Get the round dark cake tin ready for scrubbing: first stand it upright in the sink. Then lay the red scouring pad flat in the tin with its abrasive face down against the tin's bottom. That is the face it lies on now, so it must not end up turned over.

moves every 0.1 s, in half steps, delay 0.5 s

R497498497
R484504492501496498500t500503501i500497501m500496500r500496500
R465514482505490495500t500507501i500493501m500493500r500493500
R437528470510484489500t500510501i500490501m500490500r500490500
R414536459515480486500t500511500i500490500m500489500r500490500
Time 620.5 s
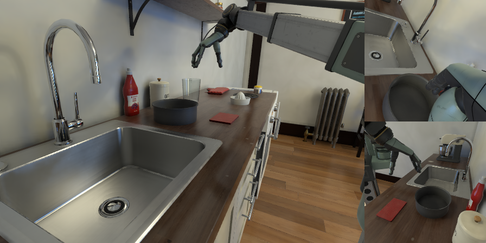C518 R531506481500600500404500471096t515488623i521606624m504606625r487607622e562461469

R393542450517476484500t500511500i500490500m500489500r500489500
R384542444514472482500t500511500i500490500m500489500r500489500
R377544443509468479500t500511500i500489500m500489500r500489500
R375546442507464478500t500511500i500489500m500489500r500489500
R375550442505462480500t500504500i500498500m500499500r500495500
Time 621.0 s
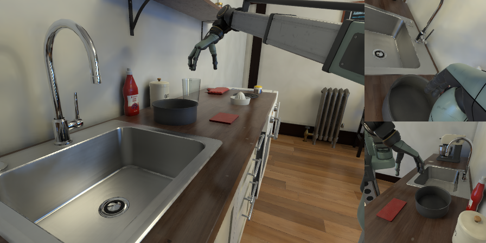C518 R523510478504600504407506464083t515498624i521595626m504596625r488596622e552464465

R379554441504462483500t501518498i500492499m500496499r500495500
R390558446505462486500t499500500i500498500m500498500r500498500
R404562453507464488500t500501500i500496500m500495500r500497500
R428562464508470490500t500506500i500495500
R451560475506476492500t500499500i500499500
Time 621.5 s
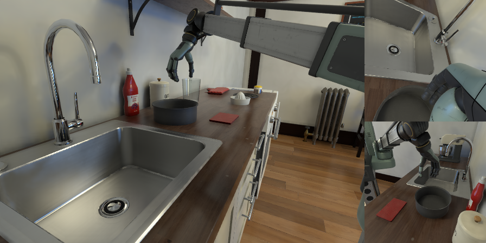C518 R499519467516598514420522445052t515513624i521580626m504581625r488580622e521469456

R472546484505484497500
R488526493
R495510495502496500500
hold
hold
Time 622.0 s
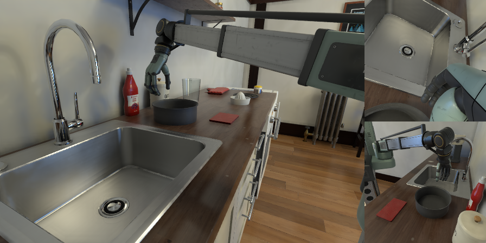C518 R481532459521595523437531429039t515522624i521574625m504577625r488577622e498479449

hold
hold
hold
R500496498
hold
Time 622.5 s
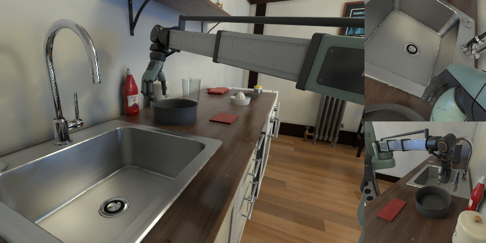C518 R479536458521595525441533427045t515517624i521576625m504577625r488577622e496482447

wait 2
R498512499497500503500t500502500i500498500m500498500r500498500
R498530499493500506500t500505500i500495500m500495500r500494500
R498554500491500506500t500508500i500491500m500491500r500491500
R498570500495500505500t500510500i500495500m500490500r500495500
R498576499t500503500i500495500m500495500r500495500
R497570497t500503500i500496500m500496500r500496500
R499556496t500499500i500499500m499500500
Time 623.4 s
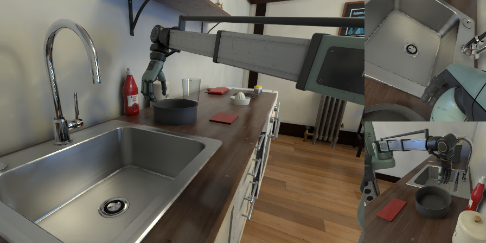C518 R479537458519595524440531426041t515519624i521574625m504575625r488575622e497484448

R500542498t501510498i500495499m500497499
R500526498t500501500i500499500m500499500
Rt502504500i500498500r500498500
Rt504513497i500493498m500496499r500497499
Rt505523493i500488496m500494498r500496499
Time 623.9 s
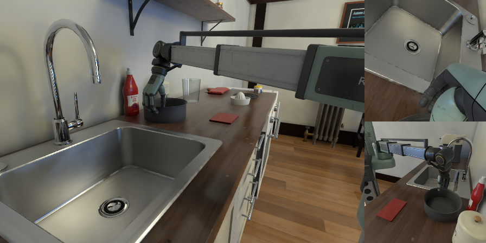C518 R478552458517596521439527425025t515526624i521566625m504566625r488566622e498497449

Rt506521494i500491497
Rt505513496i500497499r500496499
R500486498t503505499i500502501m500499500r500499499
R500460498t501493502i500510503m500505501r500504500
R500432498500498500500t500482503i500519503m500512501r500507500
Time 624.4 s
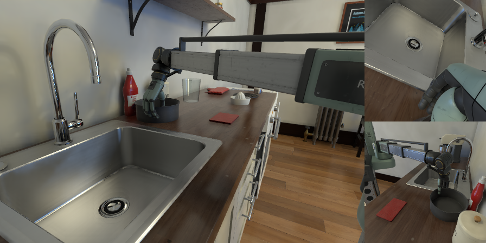C518 R478555458517596521440527425013t511532623i521558623m504561624r488569622e497500450

R503412495500492500500t500479503i500519502m500514501r500509500
R507408494502482500500i500513501r500507500
R515416492501470498500
R513428493501460498500t500497500
R505444495501454498500
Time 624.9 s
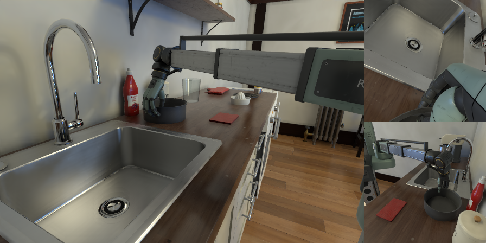C518 R479550458517596522440527425017t515533623i521564625m504567625r487570622e498496449

R491460498503452497500
R482476500503452497500
R476490504503452497500
R475504506504452499500
R479518505504454499500
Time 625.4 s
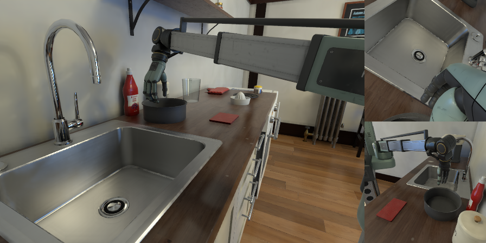C518 R481534457512596526457529414044t515517624i521576626m504577626r487577622e497481449

R484528502502458500500
R492532500502466500500
R496534499502474500500
R500528498502482500500
R500516498
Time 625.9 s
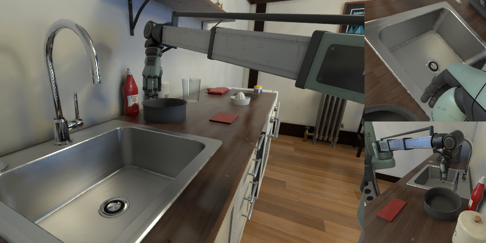C518 R476533459504595531489531406045t515517624i521576626m504577626r487577622e488480449

hold
hold
hold
R516492488500508500500
R534482479500516500500
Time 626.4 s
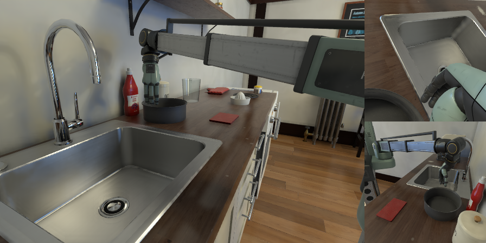C518 R475539459498595532507532406045t515517624i521576626m504577626r487577622e485485448

R542460471500528500500
R535444473500534502500
R502460493500534500500
R473494515500528500500
R465526525500520500500
R474540519500514500500
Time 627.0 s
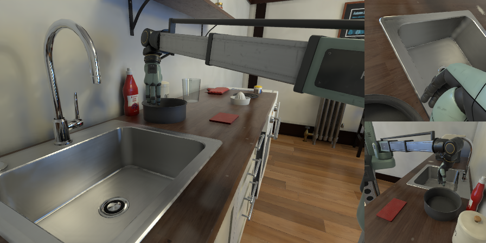C518 R479537457500595532500532405045t515517624i521576626m504577626r487577622e490483446

R487532507
R494518501500504500500
hold
hold
R500498498
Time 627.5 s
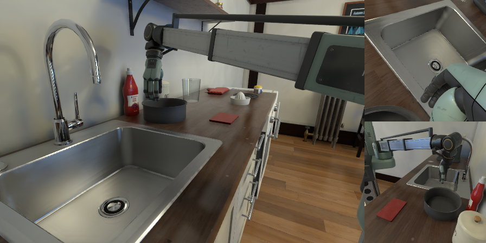C518 R477536458506595532482532407045t515517624i521576626m504577626r487577622e490482448

hold
R500506498498500500500t500504500i500496500m500496500r500497500
R500524498492500502500t500508500i500492500m500492500r500493500
R500548498490500502500t500511500i500489500m500489500r500490500
R500570498t500505500i500494500m500494500r500495500
R500574498t500504500i500495500m500495500r500495500
R499566496t500502499i500497499m500498499r500497500
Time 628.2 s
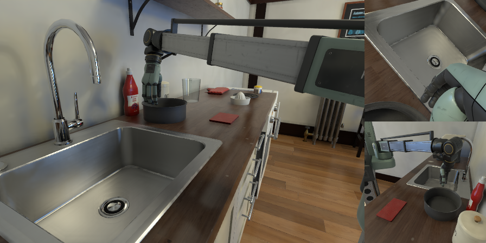C518 R477538459507595531480532407044t515517624i521576626m504577626r487577622e489485449

R499548496t501511497i500492498m500496498
R500526498t500501500i500499500m500499500
Rt500504500i500498500m500498500
R500502498t499495502i500504501m500501501
Rt500498501
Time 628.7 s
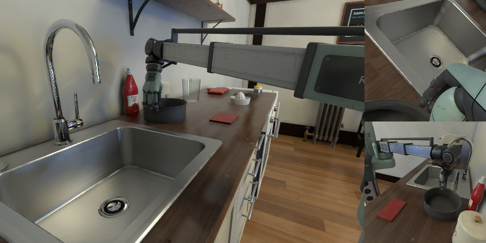C518 R477550458506596527480528406024t515527624i521566626m504566626r487567622e490496451

hold
Rt500502500i500498500m500498500r500498500
Rt500506500i500495500m500495500r500495500
Ri500495500m500495500
Rt500505500i500495500m500495500r500495500
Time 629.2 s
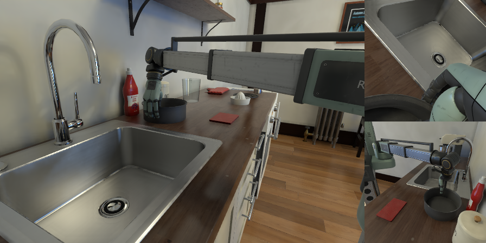C518 R477555458506596527480528406018t515531624i521563625m504564625r487565622e490500451

Rt500505500i500495500m500495500r500495500
Rt500505500i500495500m500495500r500495500
Rt500505500i500494500m500495500r500495500
Rt500505500i500494500m500495500r500495500
Rt500508497i500495498m500498499r500494500
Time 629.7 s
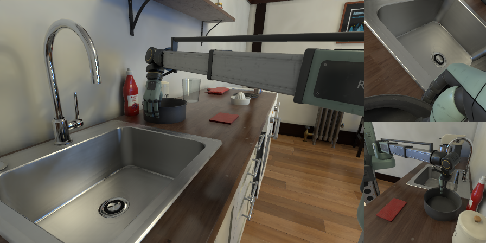C518 R477555458506596527480528406010t515535625i521559626m504559625r487560622e490500451

Rt502523489i499487493m501494496
Rt505536480i498480489m501491494
Rt505537478i498478488m501489494
Rt505536479i498477488r501494497
Rr501493497
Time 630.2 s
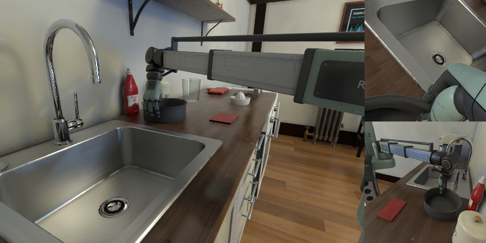C518 R477555458506596527480528406001t515539625i521555627m504554626r487553622e490500451

Rr501494497
hold
hold
hold
hold
hold
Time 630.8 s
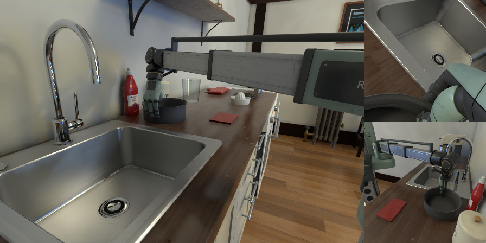C518 R477555458506596527480527406000t515542624i520554625m504554625r487549621e490500451

hold
R499494496
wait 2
R499476496
R500460490
R500448465
R501450436
R500458399504500499500
R499470377t504535479i499476488r501498499
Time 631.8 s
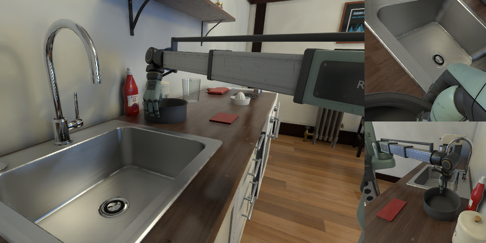C518 R476555458506596526480527406000t516542624i520555625m504554625r487549621e490499451

R502484362
R501492358
R503496357
R500496356
R500496356
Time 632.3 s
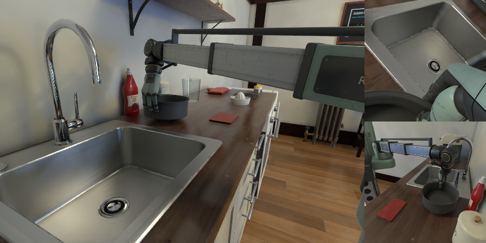C518 R476546447505596527480527406000t516542624i520555625m504554625r488547620e491492438

R500494356
R502494355
R501496358
R501500358t503535480r500498499
R497506359
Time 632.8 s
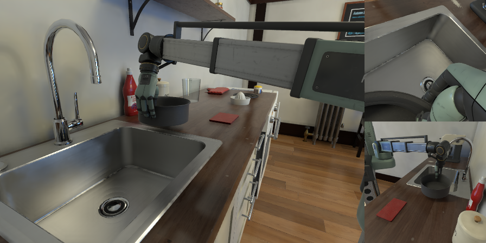C518 R477546418505596527480528406000t516541624i521555625m504554625r488548621e493492410

R490520365
R482540375
R476574407
R475602440
R478624470
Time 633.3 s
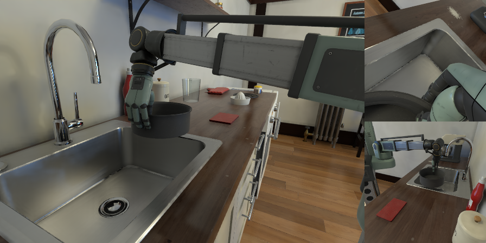C518 R477546389505596527480528406000t516541624i521555625m504554625r488548621e495492383

R485632487
R489632497
R494626499
R498612499
R500594498
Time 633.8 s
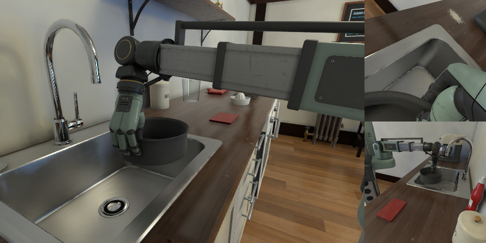C518 R473559369506596527480528406000t516541624i521555625m504554625r488548621e492506368

R500572498
R500552500
R500530500
hold
hold
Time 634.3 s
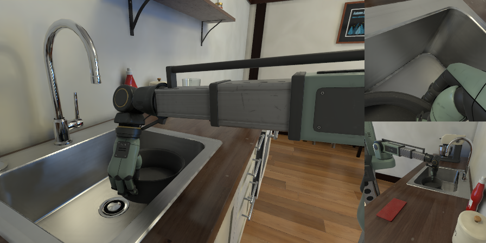C518 R471586368506596527480527406000t516541624i521555625m504554625r488548621e491528368

hold
R500496498
hold
R500496498504500499500
hold
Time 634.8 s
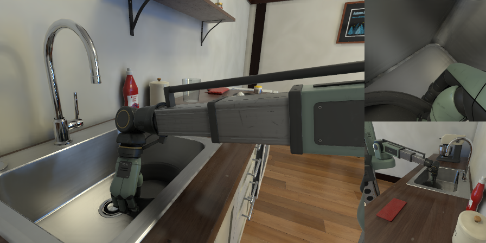C518 R471595368505596527480527406000t516541624i521555625m504554625r488548621e491534368

R500500498
R500506498t502535481m500489494
R500510500
R500512500
R500512500
R500512498
R500512498
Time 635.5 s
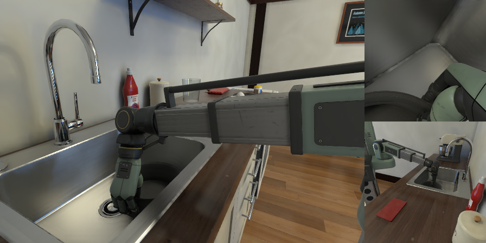C518 R471596368505596527480528406000t516542624i521555625m504554625r488548621e491534368

R500496498
hold
R498496500
hold
hold
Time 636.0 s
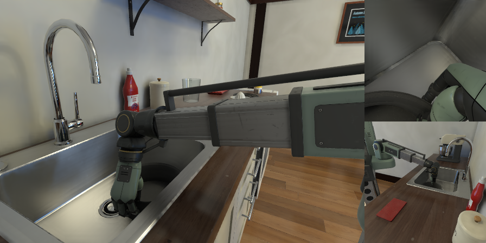C518 R471598368505596528480528406000t516541624i521554625m502552624r488548621e491536368

hold
R500498500500500500500t501527486i499484492m502493496r500499500
Rt499512496i500505499m502504500r499504502
Rt499473504i502541500m499531503r496527505
Rt501439494i501565489m497562494r495554499
Rt502429487i500565482m501569484r497570485
R500500498t499447481i497539482r503553482
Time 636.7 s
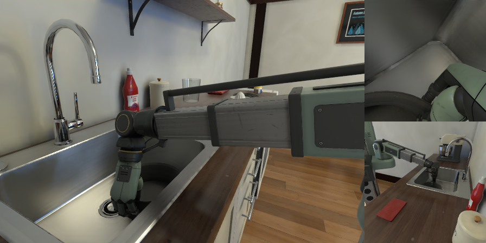C518 R471598368506596527480528406000t516541624i521554625m502552624r488548621e491536368

Rt497473484
Rt498489491i498505496m501507495r504509494
Rr502506495
R498488500t501505504i500495504m500496503r501497503
R498468499t501510508i500490508m500491507r500492507
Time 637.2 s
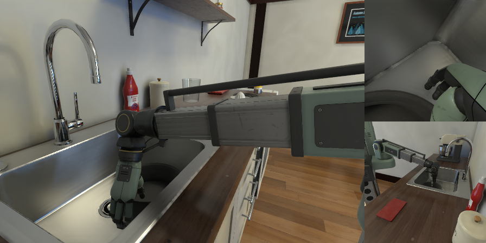C518 R471597368506596527480528406096t517481619i523621614m502618617r483610617e491536368

R498440500t500512509i500488509m500488509r500489509
R500416500500504500500t500510507i500488509m500488509r500490508
R504398509498514500500i500495504m500495504r500495503
R514390523496528501500t500504502i500495503m500496503r500496502
R527390543496538501500t500501501m500499500
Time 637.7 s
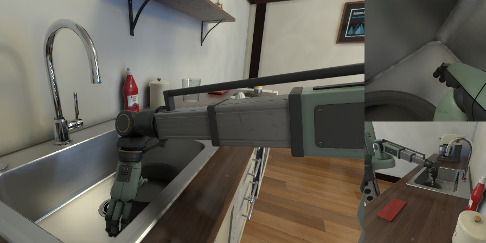C518 R471597368506596527480528406096t515466609i521627610m504628610r488627608e491535368

R542398562496546501500t500500499i500492503m500495501
R552410580497548503500t500495497i500499500m500499501
R561422590495548503500t500499499m500499501
R565432599495548503500t500505502i501500500m500501500
R570440604495548503500t500520506i500491503m500496500
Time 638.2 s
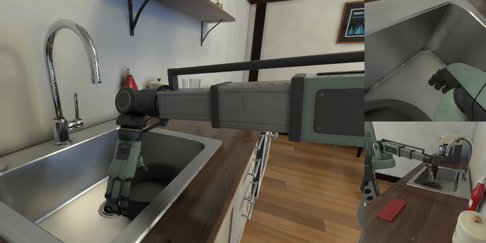C518 R472578370508596526471527408096t515479618i521614619m504616620r488615617e494518371

R574446610497548505500t500501500i500501500m500500501
R577454613497548505500t500501501i500501500m500499501
R579462613497548505500t500508502i500497501m500496501
R581472612495548505500t500496499i500503499m500501500
R583478614496548507500
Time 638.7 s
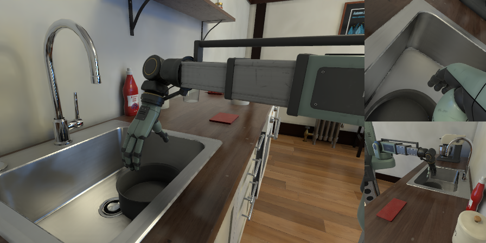C518 R484561387513597518441522422096t515481619i521611620m504614621r488614617e511505386

R583484614496548507500
R583488614498548507500
R585492613498548507500
R585494613498548509500
R585496615500548508500
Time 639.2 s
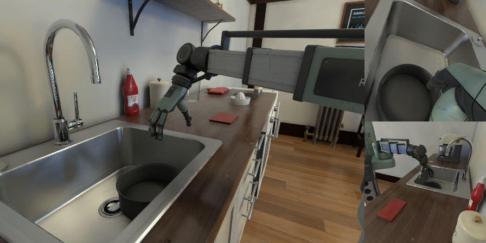C518 R500553410514599510417517446096t515488621i521609621m504611622r488614617e530500404

R587494613499548506500
R587494613499548506500
R587492613499548506500
R584494611501548506500
R584496607501550506500
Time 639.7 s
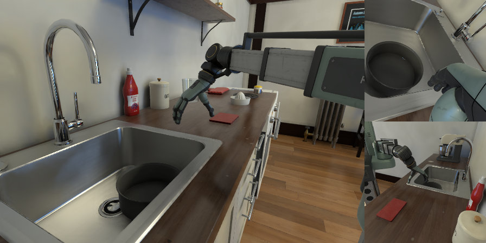C518 R518551434510600503403510478096t515481619i521613620m504614622r488614617e551500421

R581500604503550505500
R574506595503548505500
R563514583503542503500
R548524562503536503500
R533534541502528501500
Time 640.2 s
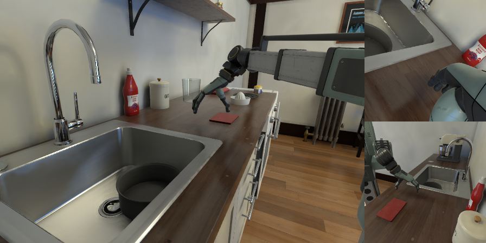C518 R536550457505600499401505512096t515481619i521613620m504614622r488614617e569500435

R518532522502520501500
R509520510
hold
hold
hold
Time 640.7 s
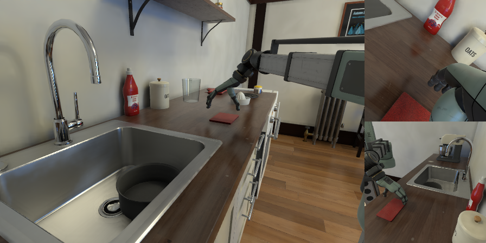C518 R550553475501600499409501542096t515481619i521613620m504614622r488614617e580504442

hold
hold
hold
R496500499
hold
hold
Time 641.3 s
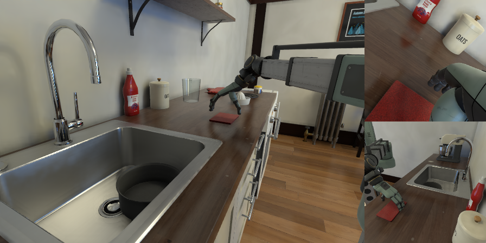C518 R552556477500600500412500548096t515481619i521613620m504614622r488614617e581506442

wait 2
R500500498
R501504498
R501508498500502500500
R501512498
R502512500
R502512500
R502512500
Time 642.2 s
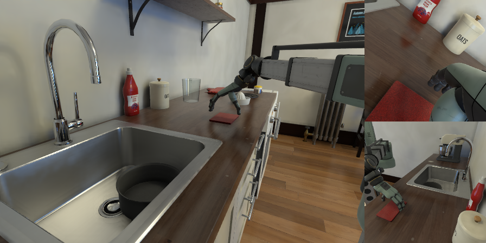C518 R552557477500600500412500548096t515481619i521613620m504614622r488614617e581507442

R502512500
R501514498
R500514498
R500514498
R498512499
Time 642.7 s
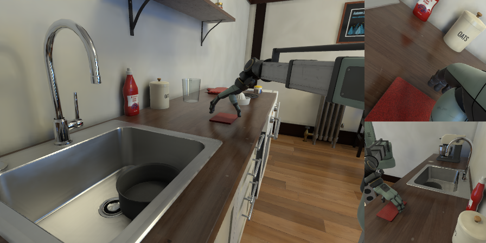C518 R552560478500600500413500549096t515481619i521613620m504614622r488614617e581509442

R498512499
R498512499
R498498499
hold
hold
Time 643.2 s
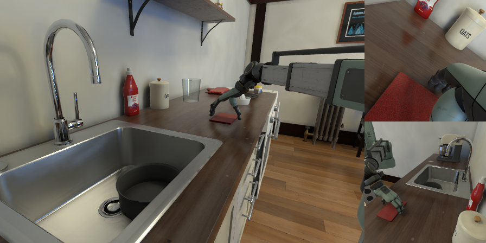C518 R553563478500600500413500549096t515481619i521613620m504614622r488614617e582512442

hold
R500498498
hold
Ri500499500m500499500r500501500
Rt500503502i500496502m500495502r500497502
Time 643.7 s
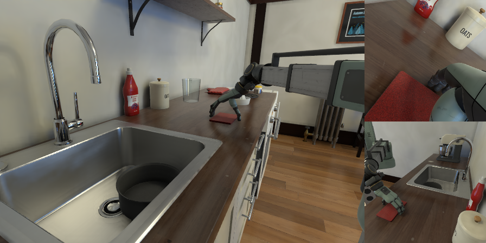C518 R552564478500600500413500549096t515481619i521613620m504614621r488614617e582512442

Rt500507504i500493504m500492504r500494504
Rt500510505i500491505m500489504r500490504
Rt500511504i500489504m500487503r500489503
Rt500512502i500489502m500486502r500489501
R500502498i500491500m500488501r500490500
R500502498i500491500r500490500
R500500498t500503500i500490500m500489501r500489500
Rt500506500i500494500m500487501r500494500
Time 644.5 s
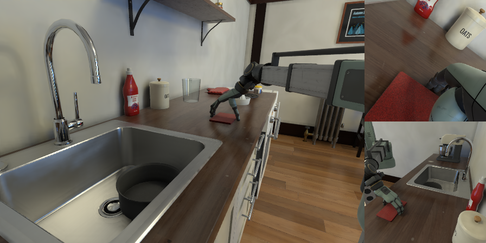C518 R552563478500600500413499549096t515488623i521605624m504611624r488607621e582512442

Rt500509500i500494500m500486501r500495500
Ri500495500m500489500r500496500
Rt500508500m500495500
Rt500508500m500495500
R500500498t500507501i500497501m500498501r500495500
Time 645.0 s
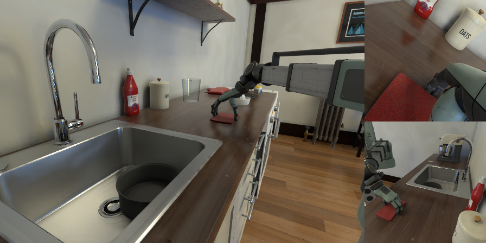C518 R552563478499600501413499549085t515495624i521592625m504599625r488591621e582512442

Rt500512501i500493501m500496501r500494500
Rt500516500i500490500m500494500
Rt500514499
Rt500513499i500491499m500494499r500496500
Rt500507499i500493499m500494500r500493500
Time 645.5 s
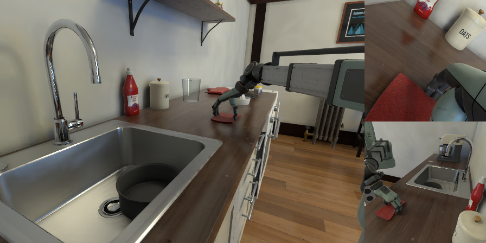C518 R553563478500600501413499549071t515503624i521588625m504590625r488588621e582512442

Rt500502500r500492500
Ri500496500m500495500r500493500
Rt500499500r500495500
Rt500498500
Rr500497500
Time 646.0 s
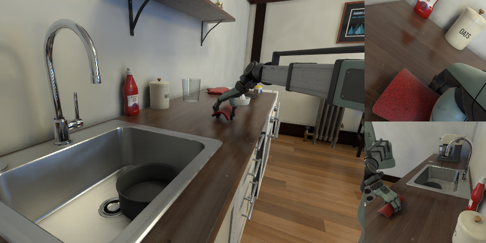C518 R553563478500600500413500549046t515520624i521579625m504583625r488581621e582512442

hold
hold
hold
Rt500499500
hold
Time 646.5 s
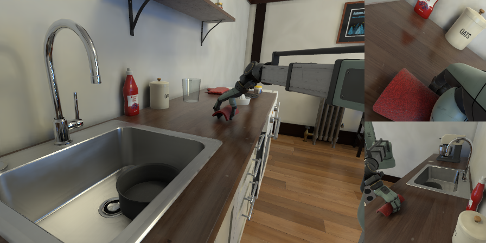C518 R553563478500600500413500549041t515519624i521574625m504577625r488572621e582512442

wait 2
R498482499500502500500
R492466494500504500500
R478452477502514500500
R462450452502522500500
R439458424502532500500
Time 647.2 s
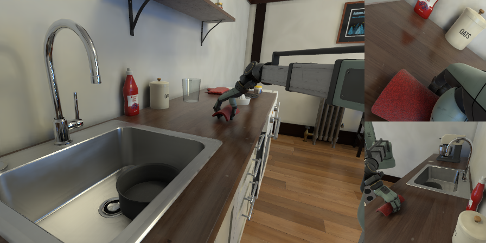C518 R553563478500600500413500549043t515518624i521574625m504577625r488570621e582512442

R423470403501538498500
R412484390501540498500
R408490384503540497500
R406494383503540497500
R406496383503542497500
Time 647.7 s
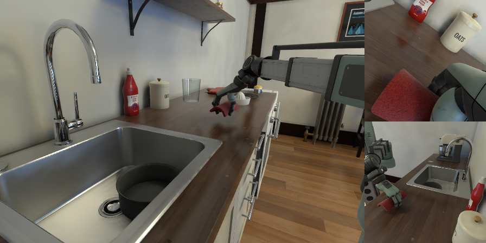C518 R547555472500600501418500558043t515517624i521574625m504577625r488570621e576505434

R406496383503542497500
R406496383503544497500
R406496383503546497500
R406496383503546495500
R406498385503548495500
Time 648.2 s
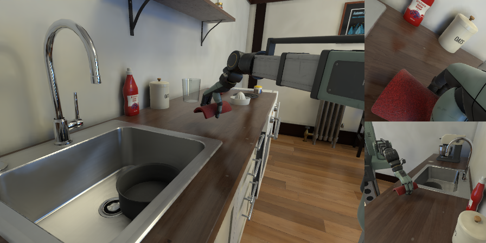C518 R529553449503600502439500579043t515517624i521574625m504577625r488570621e557503405

R405498387501548496500
R403504390501550498500
R401510390500550500500
R400522394499548504500
R402534400499546506500
